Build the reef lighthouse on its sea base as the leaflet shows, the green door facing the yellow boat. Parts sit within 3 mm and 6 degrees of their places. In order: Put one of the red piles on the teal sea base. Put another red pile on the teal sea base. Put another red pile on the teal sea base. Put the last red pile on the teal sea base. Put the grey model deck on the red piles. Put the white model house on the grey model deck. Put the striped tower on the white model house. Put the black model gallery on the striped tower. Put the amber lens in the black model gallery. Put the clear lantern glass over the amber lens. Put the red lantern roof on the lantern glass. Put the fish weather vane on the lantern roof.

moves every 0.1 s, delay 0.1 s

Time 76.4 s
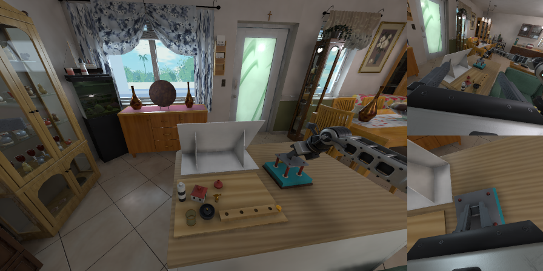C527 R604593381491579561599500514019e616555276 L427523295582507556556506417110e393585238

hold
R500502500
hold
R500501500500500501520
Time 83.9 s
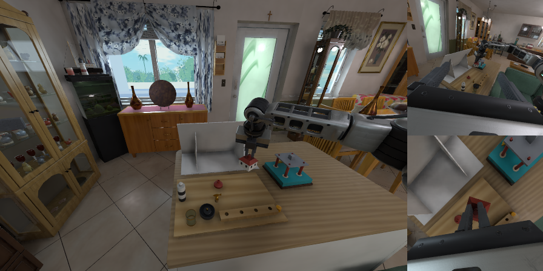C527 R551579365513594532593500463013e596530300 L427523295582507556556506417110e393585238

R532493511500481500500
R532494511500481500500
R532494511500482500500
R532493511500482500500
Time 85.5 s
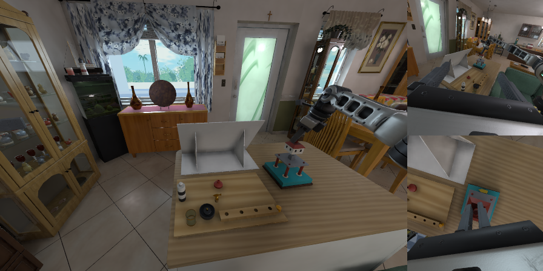C527 R602573382479594527579500561013e602531296 L427523295582507556556506417110e393585238

R501506500
hold
R500500500
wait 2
R500500499500499501500
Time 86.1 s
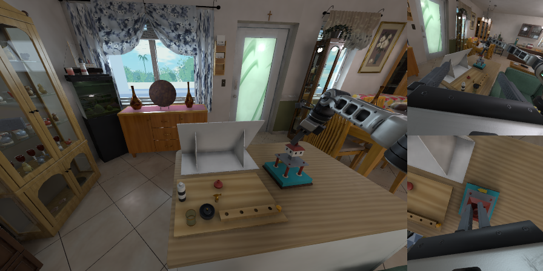C527 R603575382479594527579500562013e601533297 L427523295582507556556506417110e393585238

R500501499
R501502498
R501502498
R501502498
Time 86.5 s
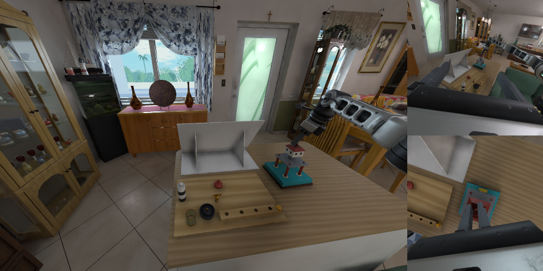C527 R603576381478594526578501563013e601533296 L427523295582507556556506417110e393585238

R500504499500499500500
R500505500
R500505500500500500500
R500505500
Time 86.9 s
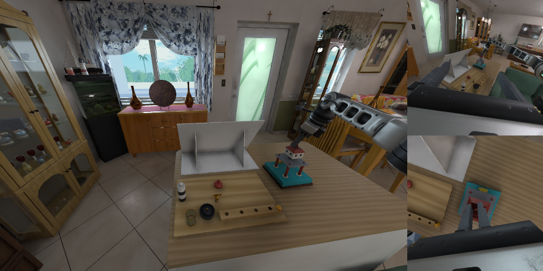C527 R603578381478594526577501563013e602534296 L427523295582507556556506417110e393585238

R500506500
R500506500
R500505500
R500504500
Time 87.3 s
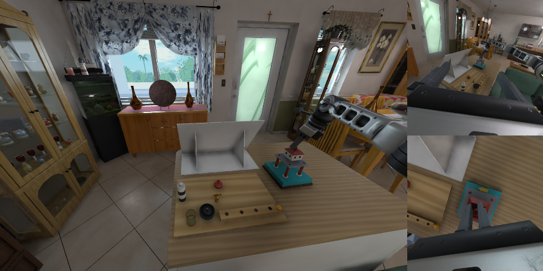C527 R603581381478594526578501563013e602535296 L427523295582507556556506417110e393585238

R500505499
R500506499
R500506500
R500504500
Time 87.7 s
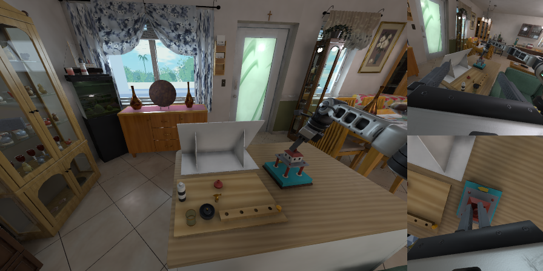C527 R603583381478594526578500563013e603536295 L427523295582507556556506417110e393585238

hold
hold
R500502500
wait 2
R499501501
R499501502
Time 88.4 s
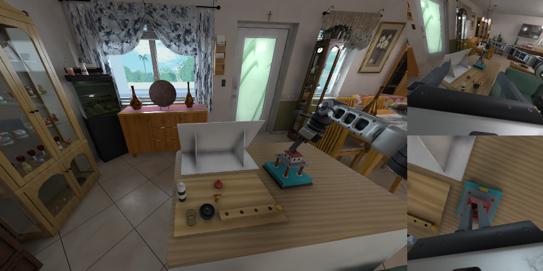C527 R603583381478594527578500563013e603536296 L427523295582507556556506417110e393585238

hold
hold
hold
R500500500500500500520
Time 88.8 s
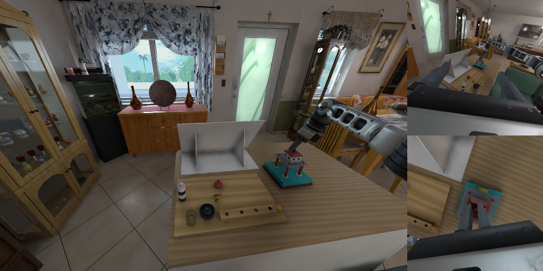C527 R603583382478594527578500563013e602536296 L427523295582507556556506417110e393585238

R500497500
R500489500
R498481499500500501519
R491480497
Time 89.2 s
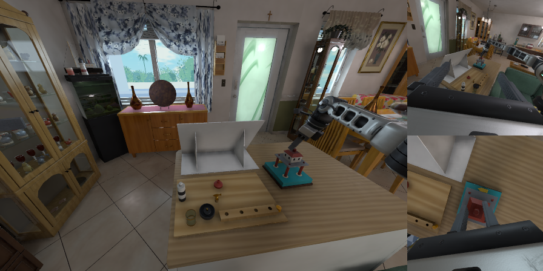C527 R603580381478594527578500563048e602535296 L427523295582507556556506417110e393585238

R481484495501499501500
R468494491503499502500
R458503487504499503500
R452507485503498504500
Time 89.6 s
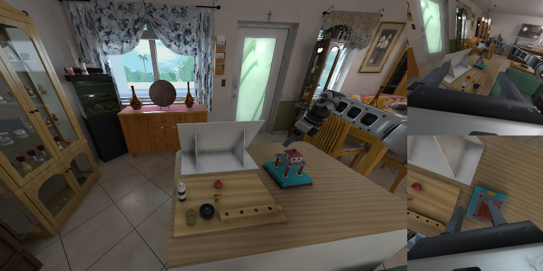C527 R595575379476593528577500564052e606534292 L427523295582507556556506417110e393585238

R449508485503498504500e510503488
R448508484503498504500e508502491
R449508484504498504500e505502494
R449508484504498504500
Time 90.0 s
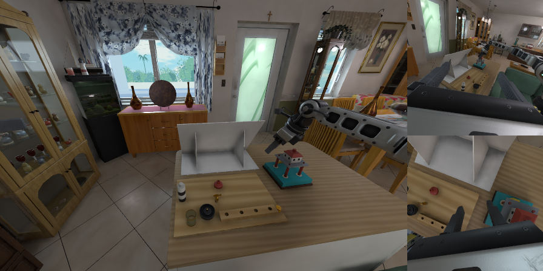C527 R570579372470590533575500566052e612536287 L427523295582507556556506417110e393585238

R449507485504498504500
R448507485503498504500
R448507485503498504500
R449508485504498504500
